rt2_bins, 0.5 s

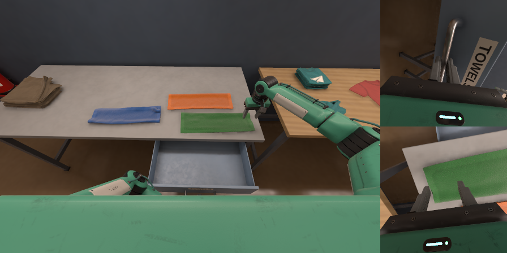R 642 -340 918, -1 0 -100, -1 100 0, 58. L 261 -52 683, 87 0 -50, 50 -1 87, 12. Base. Head 0 54. Camera 128 -2 1538, 58 0 -81, 0 -100 0

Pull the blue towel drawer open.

0 128 128 128 128 128 128 120 118 128 128 128 128 128 254 128 128 128 128 128
